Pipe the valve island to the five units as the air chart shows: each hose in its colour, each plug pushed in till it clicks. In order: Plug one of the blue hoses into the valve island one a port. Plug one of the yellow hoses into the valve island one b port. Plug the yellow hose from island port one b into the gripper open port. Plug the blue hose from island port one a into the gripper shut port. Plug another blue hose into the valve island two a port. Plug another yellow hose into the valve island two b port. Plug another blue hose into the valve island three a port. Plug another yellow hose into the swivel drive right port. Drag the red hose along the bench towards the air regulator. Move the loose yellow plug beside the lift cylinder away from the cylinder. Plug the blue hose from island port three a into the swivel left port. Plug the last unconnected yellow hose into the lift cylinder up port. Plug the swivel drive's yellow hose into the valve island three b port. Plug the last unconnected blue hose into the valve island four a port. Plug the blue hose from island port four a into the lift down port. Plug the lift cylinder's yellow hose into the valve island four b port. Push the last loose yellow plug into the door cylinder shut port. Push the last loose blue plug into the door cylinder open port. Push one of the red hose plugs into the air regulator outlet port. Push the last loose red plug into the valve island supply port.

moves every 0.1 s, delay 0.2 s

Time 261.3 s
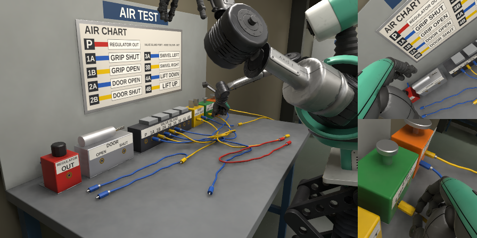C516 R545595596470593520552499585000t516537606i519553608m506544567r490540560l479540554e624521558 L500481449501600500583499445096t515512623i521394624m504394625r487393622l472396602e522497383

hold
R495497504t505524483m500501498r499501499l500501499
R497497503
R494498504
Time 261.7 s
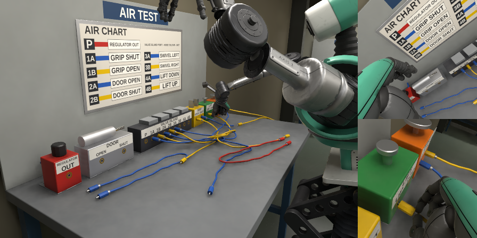C516 R545595596470593520552499585000t516537606i519553608m506544564r491541557l479541552e624521558 L500481449501600500583499445096t515512623i521394624m504394625r487393622l472396602e522497383

R490498506
R489497507
R490498507
hold
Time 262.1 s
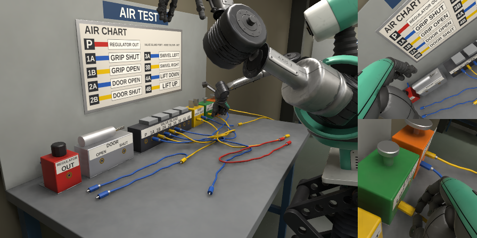C516 R544594597470593520552499585000t516537606i519553608m506545562r490542556l478541551e624521558 L500481449501600499583499445096t515512623i521394624m504394625r487393622l472396602e522497383

hold
R490498505
hold
hold
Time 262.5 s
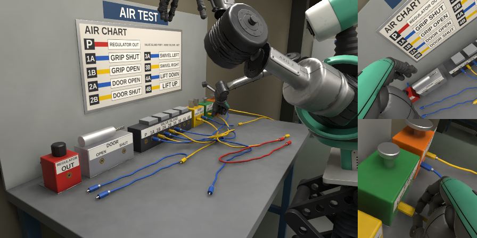C516 R544594597470593520552499585000t516537606i519553608m506545562r490542556l478541551e624521557 L500480449501600500583499445096t515512623i521394624m504394625r487393622l472396602e522497383

R488498506
R487498507
R485498508
R484498509
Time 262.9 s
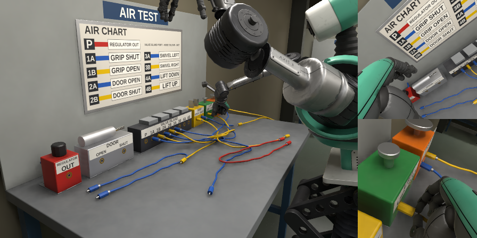C516 R544594597470593520552499585000t516537606i519553608m506545562r490542556l478541551e624521557 L500480449501600500583499445096t515512623i521394624m504394625r487393622l472396602e522497383

hold
hold
hold
hold
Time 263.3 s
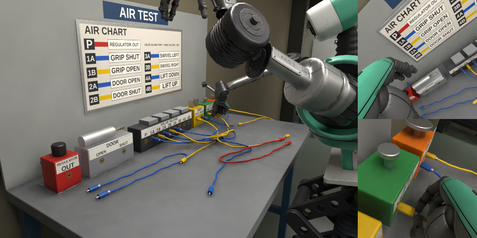C516 R544594597470593520552499585000t515537606i519553608m506545562r490542556l478541551e623521557 L501480449500600500583499445096t515512623i521394624m504394625r487393622l472396602e522497383

R488498505
R492498503
R492498503
R492498503
hold
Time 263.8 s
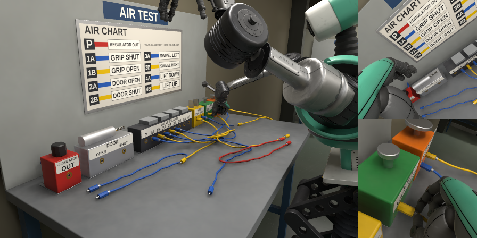C516 R544594597470593520552499585000t516537606i519553608m506545562r490542556l478541551e624521558 L500481449501600499583499445096t515512623i521394624m504394625r487393622l472396602e522497382

hold
Rr500501499
R492498503501500501500t504517490i503486489m500500502r500500501l500500501
Rt502501498i500504497m500499507r500499504l500499503
R492497503501500501500t501488500i498517499m500500507r500499506l500499505
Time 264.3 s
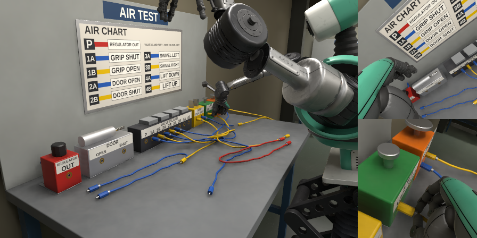C516 R544594597470593520552499585000t516537606i519553608m506545562r490542556l478541551e624521558 L500481449501600500583499445096t515512623i521394624m504394625r487393622l472396602e522497383

R495490501t501486501i498519500m500499509r500499505l500499504e501494499
R501482499500500500500t501485503i498518502e506488500
R516479491t500494501i499508501r500500502l500500502
R528477483499499499500t500498500i499500500r500500502
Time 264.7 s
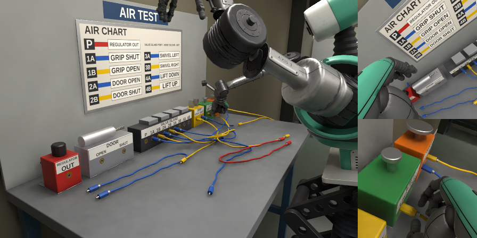C516 R543591597468592521552498585016t516526606i517570607m506544572r490541562l478540556e624520558 L499481449501600499583499445096t515512623i521394624m504394625r487393622l472396602e522497382

R535478481500494499500i500497500r500500502l501500502
R534483483500488499500r500500502
R525492489500484500500
R515499495499481500500r500499501l500499501
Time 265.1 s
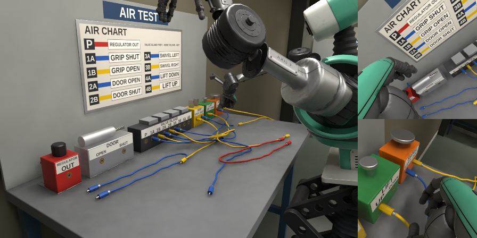C516 R554583591469593519547498588021t517522607i517572607m506543574r490541564l478540558e636515560 L499481449501600499583499445096t515512623i521394624m504394625r487393622l472396602e522496382

R510503500500480500500e536514501
R508504502500480500500
R508503502500480501500
R508501502500480501500
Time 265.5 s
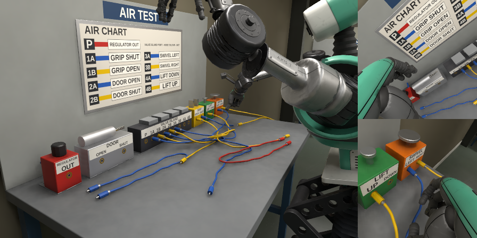C516 R560582589465593510522498597020t517522607i517571607m506543574r490540566l478539559e653518561 L499481449501600499583499445096t515512623i521394624m504394625r487393622l472396602e522497382

R509502501500480501500l501500500
R509503501500480501500
R508503501500480501500
R508503502500480501500
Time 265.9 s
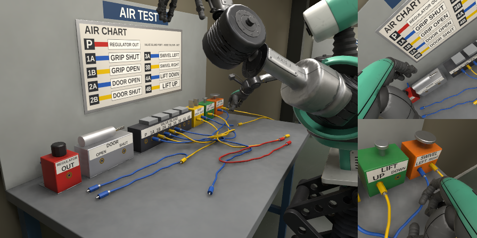C516 R563584589463593499494499600020t517522607i517571607m506543574r490540566l479539559e665523560 L499481449501600499583499445096t515512623i521394624m504394625r487393622l472396602e522497383

R508503502500480500500
R508503502500480500500
R508503502500480501500
R510504502499481501500
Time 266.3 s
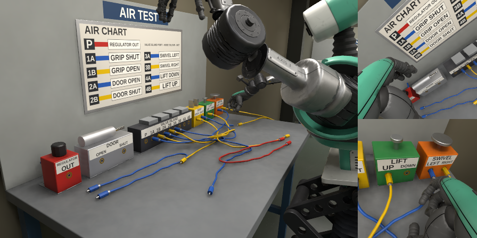C516 R567585589464593488465499594020t517522607i517571607m506543574r490540566l479539559e675527557 L499481450501600499583499445096t515512623i521394624m504394625r487393622l472396602e522497383

R518509502499484500500
R526515502500487500500
R527516501
R522513501500497500500
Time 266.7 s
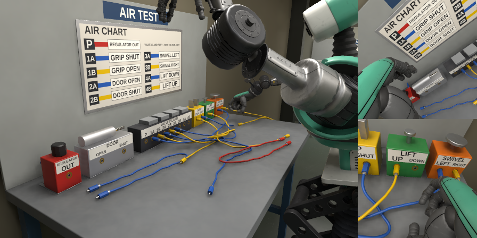C516 R572588589468592478443500582020t517522607i517571607m506543574r490540566l479539559e681530554 L499481450501600499583499445096t515512623i521394624m504394625r487393622l472396602e522497383

R512507500
hold
hold
hold
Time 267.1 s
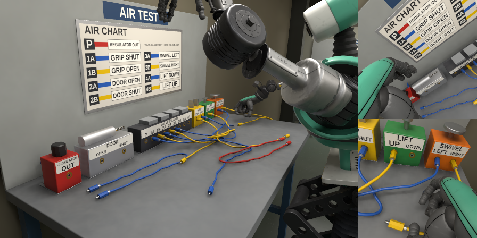C516 R580593590469592477439499580020t517522607i517571607m506543574r490540566l479539559e688533550 L499481449501600499583499445096t515512623i521394624m504394625r487393622l472396602e522497383

R498506492501501499500t500503500i500497500
R497513485502502498500t500503499i500498499
R496519482502502497500t501511497i502490497m500500498r500501498l500500499
R496520485501502497500t500503500i500497500m500500501r500500501l500500501
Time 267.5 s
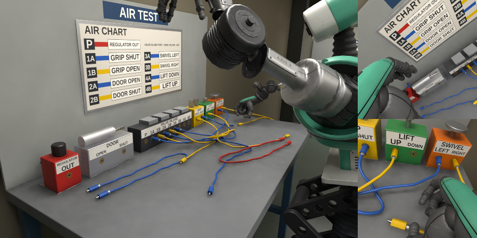C516 R579594588470593478440499580018t517523607i517570607m506543574r490540566l479539559e688533550 L499481450501600499583499445096t515512623i521394624m504394625r487393622l472396602e522497383

R498519491501502498500t501506498i501494498m500500499r500500499l500500499
R499515496t500496502i499502502m500500501r500500501l500500501
Rt500500499i500497500l501500500
R501503500t500497502i500503502l500500501
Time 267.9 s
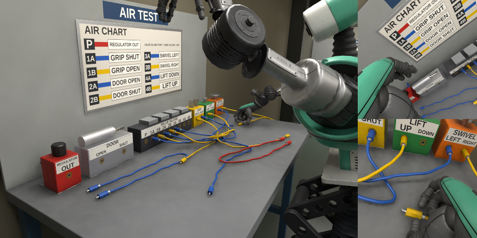C516 R578601583472594480442500582010t517529605i518565606m506543574r490540566l479539559e685533552 L499481449501600499583499445096t515512623i521394624m504394625r487393622l472396602e522497383

Rt500499501i500502501
hold
R500500500t500502500i500497500
Rt500504500i500495500
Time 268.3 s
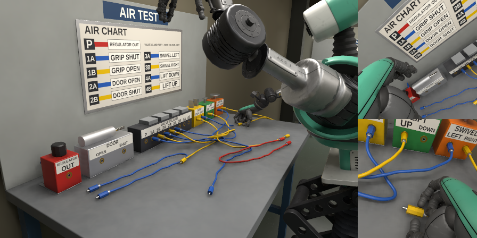C516 R578604583472594481442500582012t517528606i518566608m506543574r490540566l478539560e685533552 L499481449501600499583499445096t515512623i521394624m504394625r487393622l472396602e522497383

R500500500499500501500i500495500
Rt500503500i501495500
Rt500502500i501495500
Rt500502500i501495500
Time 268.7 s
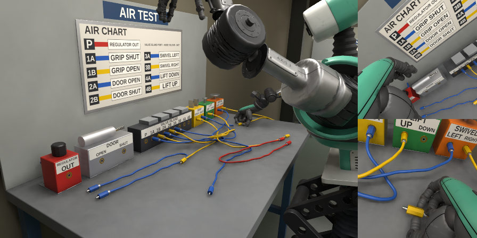C516 R578604583472594480442500582007t518531606i518562608m506543574r490540566l478539560e685533552 L499481449501600499583499445096t515512623i521394624m504394625r487393622l472396602e522497383

R500500500t500498500i500499499
R500500500499500501500t501507496i501492495m500500499r500500499l501500498
R500499500t502517491i503484489m500500497r500500497
R500495500t503523486i505480485l501500497
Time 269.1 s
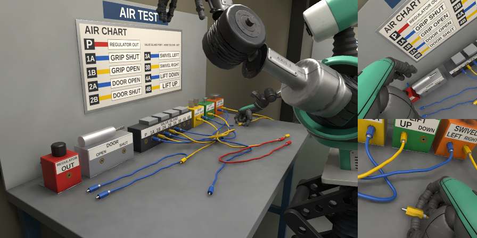C516 R578604583471594480443500582004t518532606i519559608m506543574r490540566l478539560e685533552 L499481449501600499583499445096t515512623i521394624m504394625r487393622l472396602e522497383

R500490500t502518490i504484489m500500497r500500497
R500484499t501515492i503486492m500500497r500500497l501500497
R500480500t501510495i502489495m500500497r500500497
R500480500i502490495m500500497r500500497l500500498
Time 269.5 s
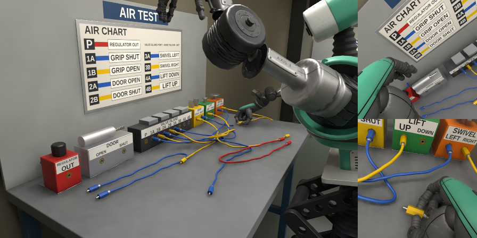C516 R578601583470593479443500582001t518535605i519557607m506543570r490540562l479539557e686533552 L499481450501600499583499445096t515512623i521394624m504394625r487393622l472396602e522497383

R500484500m500500497r500500497l500500498
R500491499
Rt500510495m500500497r500501498l500501498
R500499500
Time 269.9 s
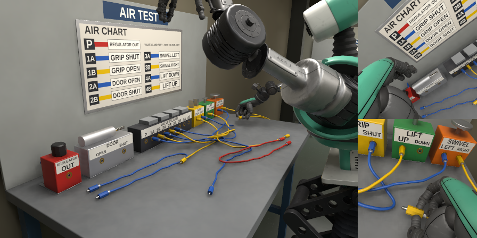C516 R578595583470593479443500582001t518534606i519558607m506543567r490540559l479539554e688533550 L499481449501600499583499445096t515512623i521394624m504394625r487393622l472396602e522497383

hold
R499498499i502489494m500501499r499501499l500501499
R493491494498504499500
R486482488496508498500
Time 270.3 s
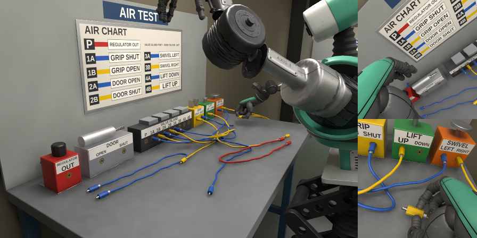C516 R578594583470593479443500582001t518534606i519558607m506543564r490541558l479540552e688533550 L499481450501600499583499445096t515512623i521394624m504394625r487393622l472396602e522497383

R478475481494513497500t501511494i502488493m500501499r500501499l500501499
R472474475493516496500i502489494
R469480473492517496500t501512494i502487493r500502499
R468489473491517497500t501515492i503485491
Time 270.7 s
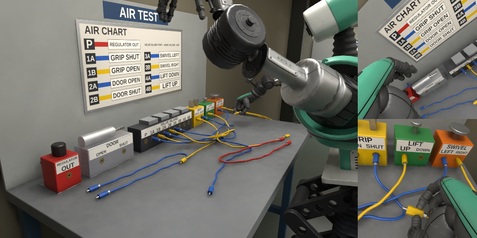C516 R572586577470593477454507589002t518534606i518557607m506545563r490542556l478542551e683531553 L499481450501600499583499445096t515512623i521394624m504394625r487393622l472396602e522497383

R469496474491518497500t502517490i502483489
R470499474491518498500t503520487i499481487
R470500474491517498500t504522486i502479486
R470500473491517499500t504523485i504479485
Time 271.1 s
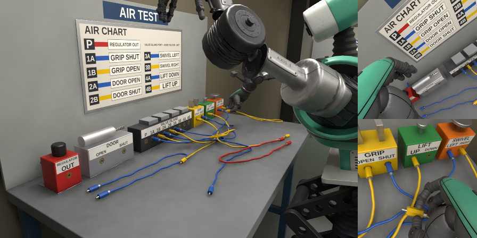C516 R559582566468591474479520596002t517534606i520557607m506545562r490543556l478542551e667524559 L499481450501600499583499445096t515512623i521394624m504394625r487393622l472396602e522497383

R470501473491518500500e456488501
R470501473490518501500
R470500474490518501500
R471501474491518501500
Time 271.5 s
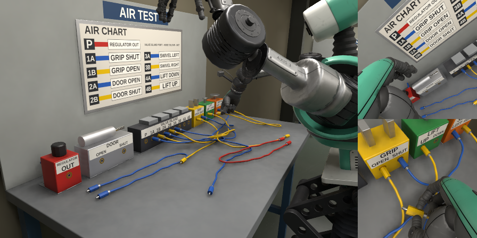C516 R546582555462588472503532595001t517535606i519557607m506545562r490543556l478542551e649520562 L499481450501600499583499445096t515512623i521394624m504394625r487393622l472396602e522497383

R470501474491517502500
R470501473491517503500
R471501473492518504500
R472501473492518504500t504521486i504480487
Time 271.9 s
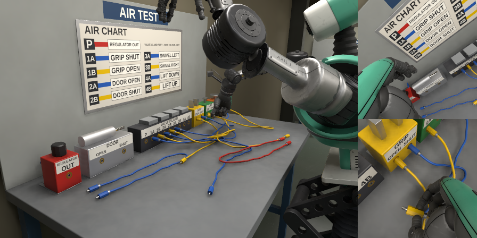C516 R533583544452583471525545586001t517535606i519557607m506545562r490543556l478542551e632518559 L499481450501600499583499445096t515512623i521394624m504394625r487393622l472396602e522496382

R470502474492518505500t503517489i503484490m500500499r500500499e466501486
R469505476492517505500t503513492i502488493m500501498r500501498l500501499
R467514487494513504500t502510494i501490495m500501499r500501499
R467522499496509503500t503512493i500487493
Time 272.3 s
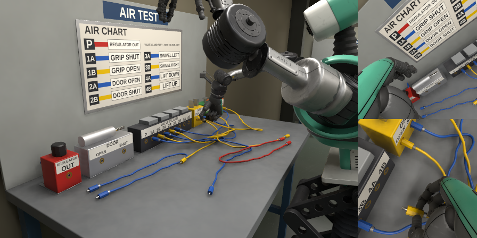C516 R520583534440577476543556571001t517535606i520557608m506545562r490543555l478542551e617519555 L499481450501600499583499445096t515512623i521394624m504394625r487393622l472396602e522496382

R473523506498505502500i498488493m500499501r500500501l501499501
R483518508t503514492i502486491r500499501
R492509506t502517490i499482488
Rt503516491i496485491
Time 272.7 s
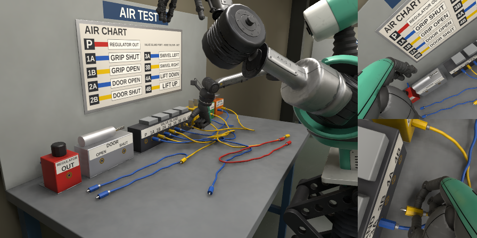C516 R507592533435574480549561563001t517535606i526556608m506545562r490544555l478542550e606524549 L499481450501600499583499445096t515512623i521394624m504394625r487393622l472396602e522496382

Rt503512494i499487493r500501499
R501500500t503511495
Ri502487493
hold
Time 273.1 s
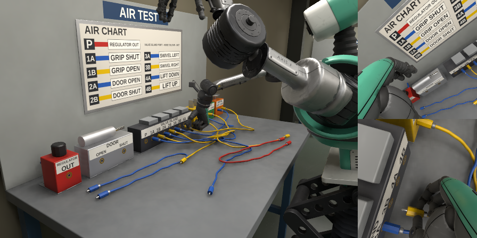C516 R506593534435573480549561563001t516535606i520557608m506545562r490544555l478542551e604526548 L499481449501600499583499445096t515512623i521394624m504394625r487393622l472396602e522496382

hold
hold
hold
hold
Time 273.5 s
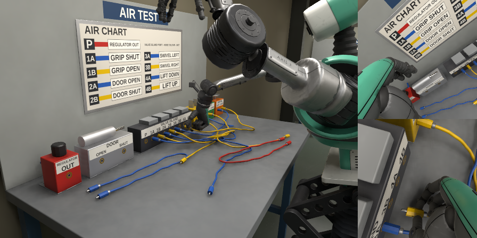C516 R506593534435573480549560563001t516535606i519557608m506545562r490544555l478542551e605526548 L499481450501600499583499445096t515512623i521394624m504394625r487393622l472396602e522496382

hold
hold
Rm500500501r499499500
hold
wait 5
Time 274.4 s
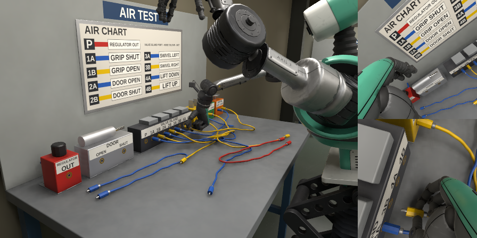C516 R506593534435573480549560563002t516535606i519557608m506545563r489543555l478542551e605526548 L499481450501600499583499445096t515512623i521394624m504394625r487393622l472396602e522496382

hold
hold
hold
hold
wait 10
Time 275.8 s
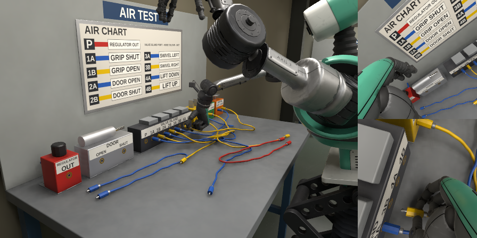C516 R506593534435573480549560563002t516535606i519557608m506545563r489543555l478542551e605526548 L499481450501600499583499445096t515512623i521394624m504394625r487393622l472396602e522496382

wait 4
R498500501497502498500
R497501501494504496500
R496502501491506495500
R497502502491506495500
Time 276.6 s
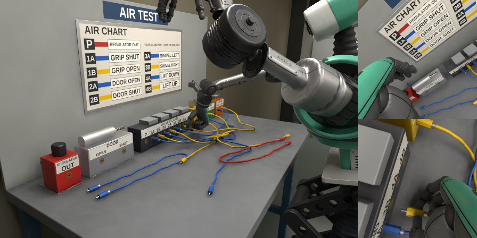C516 R506593535436574479551561561002t516535606i519557608m506545563r489543555l478542551e604526547 L499481449501600499583499445096t515512623i521394624m504394625r487393622l472396602e522496382

R497501502493505496500
R498500501495503497500
R499500500
hold
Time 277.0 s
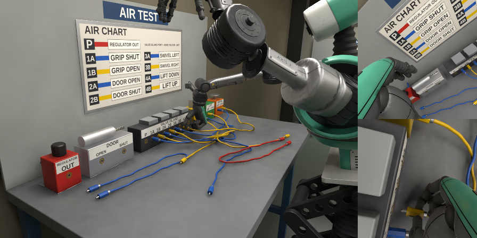C516 R505594535439575475559564549002t516535606i519557608m506545563r489543555l478542551e601528545 L499481450501600499583499445096t515512623i521394624m504394625r487393622l472396602e522496382

hold
hold
R497499503
R494498506
R494498506
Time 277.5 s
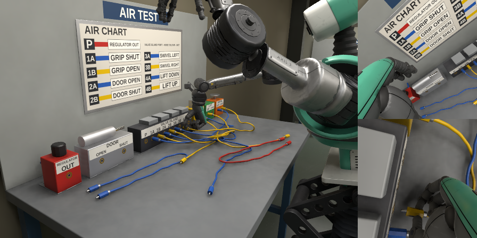C516 R505594535440576475560564548002t516535606i519557608m506545563r489543555l478542551e600528545 L499481450501600499583499445096t515512623i521394624m504394625r487393622l472396602e522496382

R496498504
R497499502500501500500
R497500502
R498500502
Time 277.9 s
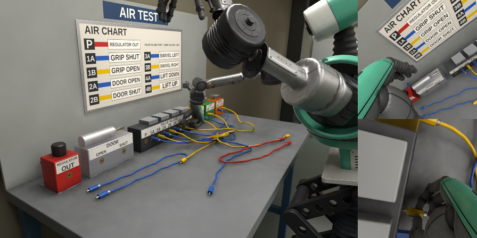C516 R502594537440576474560564548002t516534606i519557608m506545563r489543555l478542551e599529543 L499481450501600499583499445096t515512623i521394624m504394625r487393622l472396602e522496382

Rt504513494i502486492
Rt504515492i503484490
Rt504518490i503482488
Rt505521487i505479485
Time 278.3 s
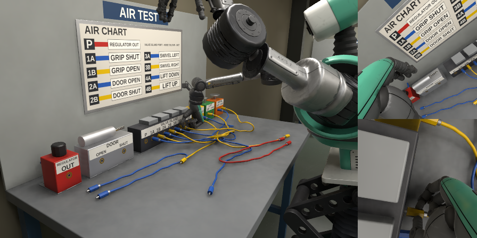C516 R502594538440576475560564548001t515535606i519557608m506545563r489543555l478542551e598529543 L499481449501600499583499445096t515512623i521394624m504394625r487393622l472396602e522496382

R498500502t505523485i505478483
R497500503t506524484i505477482
R495499504i505477483
R494499505
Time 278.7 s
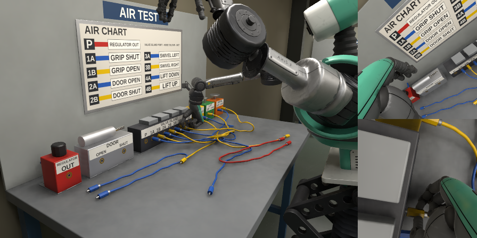C516 R501594538440576475560564548001t514535606i519557608m506545563r489543555l478542551e598529542 L499481449501600499583499445096t515512623i521394624m504394625r487393622l472396602e522496382

R493499506
R492499507
R493500506
hold
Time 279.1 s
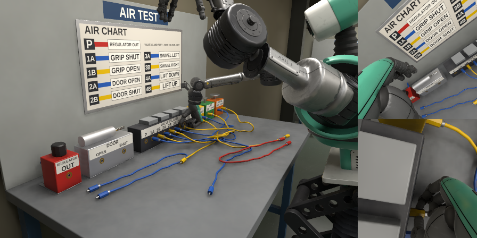C516 R500594539440576475560564548000t514536605i519557608m506545563r489543555l478542551e597529541 L500481449501600499583499445096t515512623i521394624m504394625r487393622l472396602e522496382

hold
hold
R499499501
R503499499
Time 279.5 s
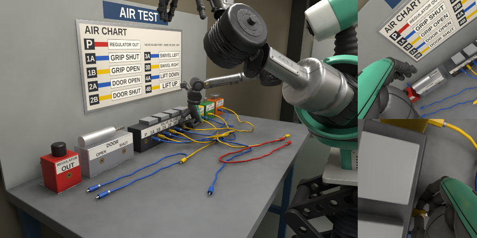C516 R500594539440576475560564548000t513536605i519557608m506545563r489543555l478542551e596530540 L500481449501600500583499445096t515512623i521394624m504394625r487393622l472396602e523496382

R503500499
hold
hold
hold
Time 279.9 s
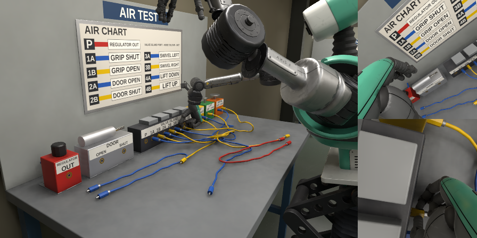C516 R500594539439575475560564548000t515535606i519557608m506545563r489543555l478542551e597529542 L499481450501600499583499445096t515512623i521394624m504394625r487393622l472396602e522496382

Rt505517490i503484489m500499502r500499502l500499501
R501499499500501501500t503500498i500501497m500499506r501499504l501498505
R502498499501501501500t502490501i498513499m500497508r501498508l501498508
R505493500500500500500t501487502i498515500m500499508r500499506
R510486499t501487502i498514501m500500506r500499504
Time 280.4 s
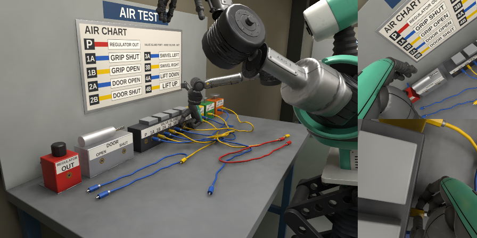C516 R500594539439575475560564548001t515535606i519558608m506544565r490542557l478541552e597529542 L499481450501600499583499445096t515512623i521394624m504394625r487393622l472396602e522496382

R517480494t500494500i499505501r500500503l500500502
R525477487500499499500t500499499
R533477480503498497500i500498500r500500502
R536480476506497495500e515480509
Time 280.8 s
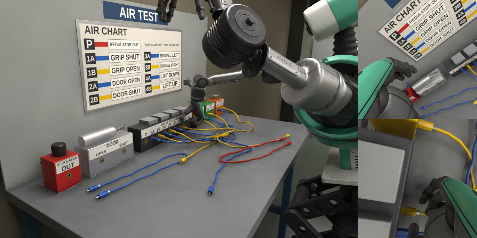C516 R504589538439575475560564548022t517521607i517573608m506543574r490540564l479539559e601526545 L499481450501600499583499445096t515512623i521394624m504394625r487393622l472396602e522496382

R529489479510496492500
R520497485513495490500
R514502489515494490500
R512502490515493491500
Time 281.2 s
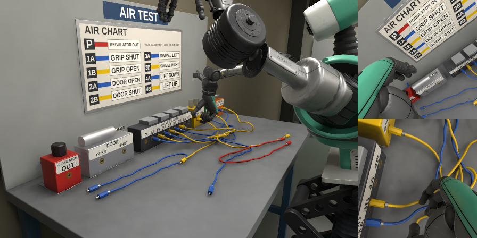C516 R517581530444581480562557555020t517522606i517571608m506543574r490540566l479539560e607519549 L499481450501600499583499445096t515512623i521394624m504394625r487393622l472396602e522496382

R512503491515493491500
R512503491516493492500
R512503490517493493500
R512503490517493493500
